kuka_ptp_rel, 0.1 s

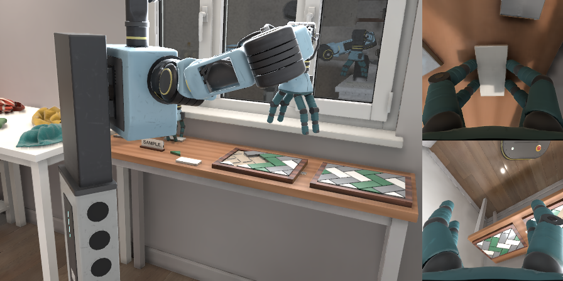R joints -10 106 28 126 113 -94 -48, 353 -311 275, 0 0 -100, 0 100 0, 112, tips 19 -66 131, 19 66 131, -19 66 131, -19 -66 131. L joints 82 79 -106 82 -88 66 40, 426 515 16, 0 0 -100, 80 60 0, 40, tips 19 27 131, 19 -30 131, -19 -29 131, -19 28 131. Torso joints 691. Base. Camera -346 -1018 506, 51 81 -28, 85 -53 3

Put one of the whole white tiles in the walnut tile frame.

L: PTP_REL {A1 0.16, A2 0.15, A3 0.10, A4 0.18, A5 -0.07, A6 0.25, A7 0.04}
L: GRIP(24.4)
